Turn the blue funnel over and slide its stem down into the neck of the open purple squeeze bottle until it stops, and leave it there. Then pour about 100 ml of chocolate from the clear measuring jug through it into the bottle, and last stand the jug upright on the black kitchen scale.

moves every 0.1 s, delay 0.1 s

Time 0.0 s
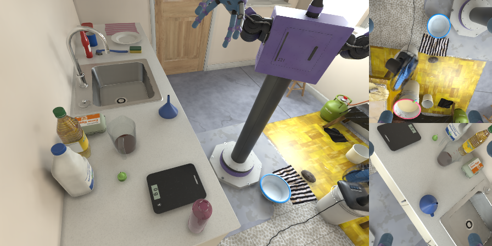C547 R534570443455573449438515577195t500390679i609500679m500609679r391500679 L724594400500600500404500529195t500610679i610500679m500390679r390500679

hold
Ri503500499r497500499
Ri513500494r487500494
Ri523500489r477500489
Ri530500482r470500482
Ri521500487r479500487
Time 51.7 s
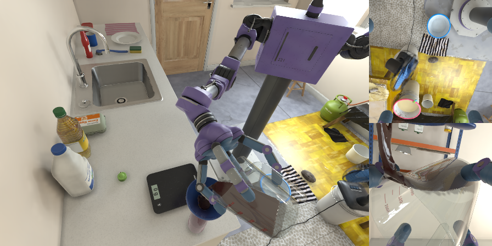C547 R543601293545519413577442527118t500430678i567502679m500567679r433508678 L724595400500600500404500529195t500610679i610500679m500390679r390500679

Rt501509500r534502492
Rt501510500
Rt501510500
Rt501510500
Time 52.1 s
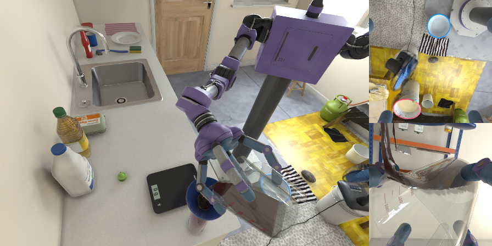C547 R543601293545519413577442527118t500429678i567502679m500567679r433507678 L724595400500600500404500529195t500610679i610500679m500390679r390500679

Rt502510500
Rt502510500
Rt502510500r533502493
Rt502510500m504457486
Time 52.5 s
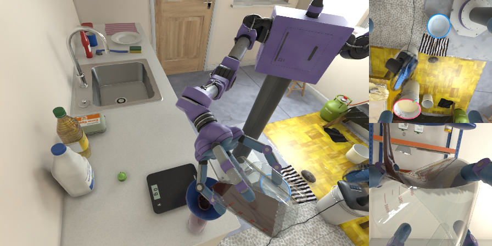C547 R543601293545519413577442527118t500429678i567502679m500567679r433507678 L724595400500600500404500529195t500610679i610500679m500390679r390500679

Rt502510499
Rt502510499m504456485
Rt502510499
Rt502509500
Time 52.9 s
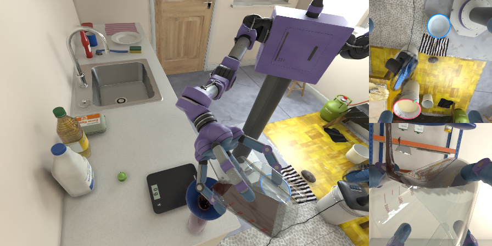C547 R543601293545519413577442527118t500430678i567502679m500567679r433507678 L724595400500600500404500529195t500610679i610500679m500390679r390500679

Rt502509500
Rt502509500
Rt502510500
Rt502510500m505456485
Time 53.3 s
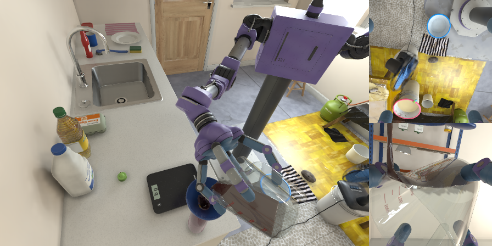C547 R543601293545519413577442527118t500429678i567502679m500567679r433507678 L724595400500600500404500529195t500610679i610500679m500390679r390500679

Rt502510500
Rt502510499m505457485
R499499501499501499500t502510499
Rt502510499r533501493
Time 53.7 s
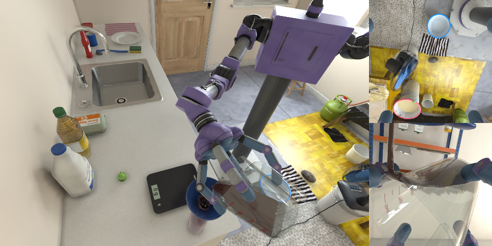C547 R543601293544519412577442527118t500430678i567502679m500567679r433507678 L724595400500600500404500529195t500610679i610500679m500390679r390500679

R499499500t502509500
Rt502509500i459512488
Rt502510500
Rt502510499
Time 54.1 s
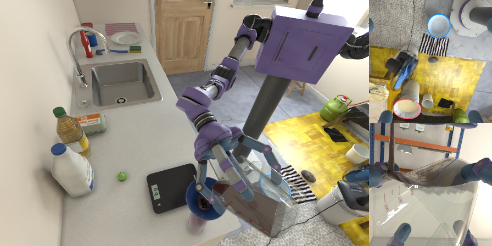C547 R542601293544518412577442527118t500429678i567502679m500567679r433507678 L724595400500600500404500529195t500610679i610500679m500390679r390500679

Rt502510499
Rt502510500
Rt502509500
Rt502510500
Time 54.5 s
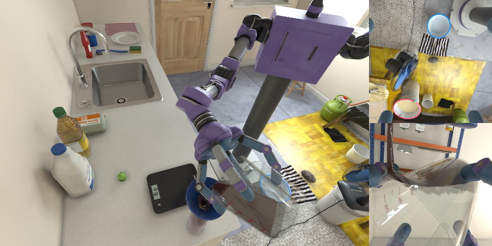C547 R542601293544518412577442526118t500429678i567502679m500567679r433507678 L724595400500600500404500529195t500610679i610500679m500390679r390500679

Rt502510500
Rt502510499m506457485r532501493
Rt502510499
Rt502510499
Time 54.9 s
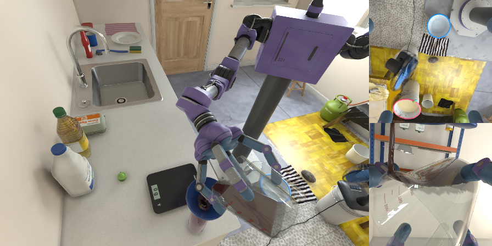C547 R542601293544518412577442526117t500430678i567502679m500567679r433507678 L724595400500600500404500529195t500610679i610500679m500390679r390500679

Rt501510500
Rt501509500
Rt501509500
Rt501510500
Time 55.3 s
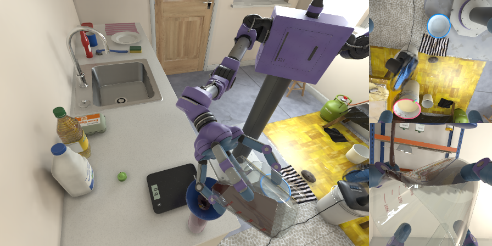C547 R542601293544518412577442526118t500429678i567502679m500567679r433507678 L724595400500600500404500529195t500610679i610500679m500390679r390500679

Rt501510500
Rt501510500
Rt501510500
Rt501510499
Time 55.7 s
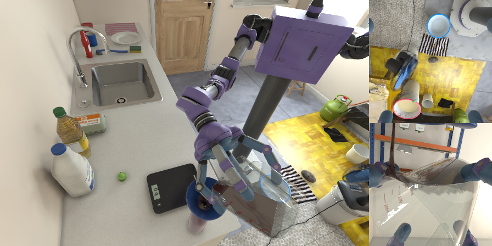C547 R542601293544518412577442526118t500429678i567502679m500567679r433507678 L724595400500600500404500529195t500610679i610500679m500390679r390500679

Rt501510499
Rt501510500
R501500500t501510500m507457485
R501500500501499501500t501510500
